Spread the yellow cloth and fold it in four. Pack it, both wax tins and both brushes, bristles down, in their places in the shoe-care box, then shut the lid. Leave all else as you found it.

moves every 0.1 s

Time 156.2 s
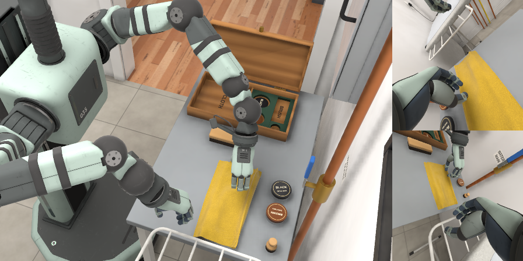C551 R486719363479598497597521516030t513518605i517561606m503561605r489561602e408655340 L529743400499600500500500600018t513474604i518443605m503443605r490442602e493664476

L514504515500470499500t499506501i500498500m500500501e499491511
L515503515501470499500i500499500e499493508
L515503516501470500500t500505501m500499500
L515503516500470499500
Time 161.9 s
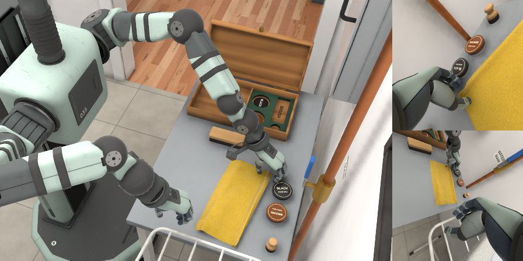C551 R486719363479598497597521516030t513518605i517561606m503561605r489561602e408654340 L553757412499600501412499547035t513484605i518437605m503437605r489437602e493670470

L499495501
L499491501
L498487501499503500500
L496483499499507500500
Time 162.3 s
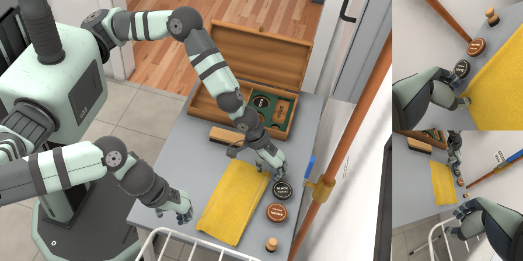C551 R486719363479598497597521516030t513518605i517561606m503561605r489561602e408654340 L553754412499600500412499548035t513484605i518437605m503437605r489437602e493668471

L492483497500513500500
L487486494500521500500
L484490492500528501500
L483493491500531501500
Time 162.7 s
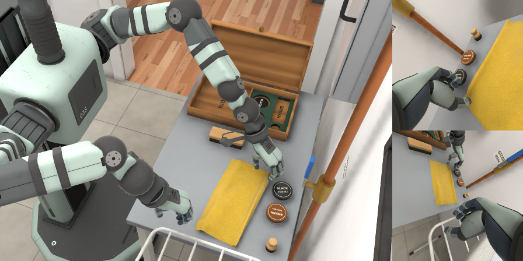C551 R486719363479598497597521516030t513518605i517561606m503561605r489561602e408654340 L548748409499600501429499571035t513484605i518437605m503437605r489437602e492663475

L482493490499532500500
L481493489499532500500
L481493490499532501500
L481494490500532501500
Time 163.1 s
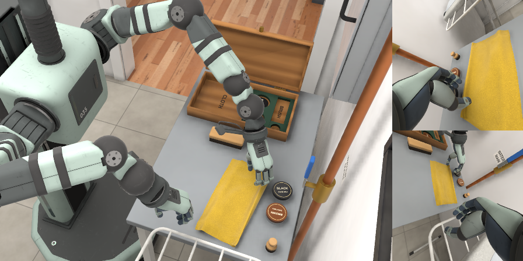C551 R486719363479598497597521516030t513518605i517561606m503561605r489561602e408654340 L541746405500600500469500595035t513484605i518437605m503437605r489437602e493664477

L482494490500532501500
L481494489500532501500
L481494490499531501500
L482494491499529501500
